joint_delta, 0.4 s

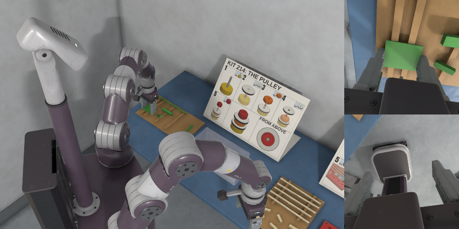R joints -3 21 0 112 0 46 3, 427 -168 233, 0 0 -100, 0 -100 0, 94. L joints 65 48 28 69 0 36 -31, 253 612 23, -1 -1 -100, 56 -83 0, 53. Torso joints 712. Base. Camera 60 -737 1319, 16 69 -70, 97 -23 0

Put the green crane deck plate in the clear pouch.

R500500500500500500499500 L499482499511500508502490 B500500500
